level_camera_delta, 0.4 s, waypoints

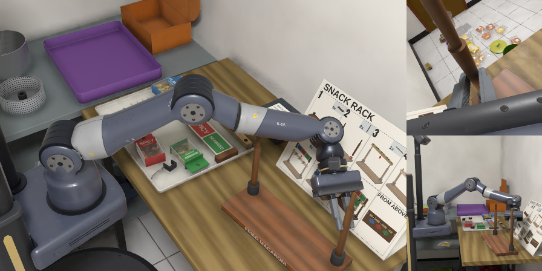R 332 963 765, 15 57 -81, -99 2 -17, 17. Base. Camera 1121, 0 67 75, 100 0 0

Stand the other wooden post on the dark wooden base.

R501502501501500502483 B500500500
